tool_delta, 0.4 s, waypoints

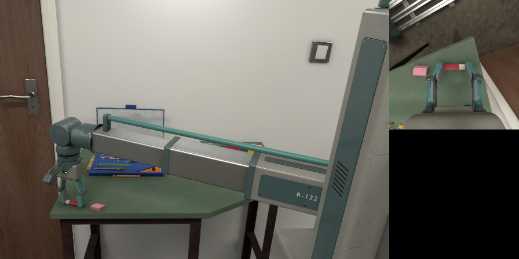R -339 610 909, 1 100 0, -97 1 26, 48. Camera 630, 2 36 93, 100 -6 0

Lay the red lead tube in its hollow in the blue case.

R481505470500499519496
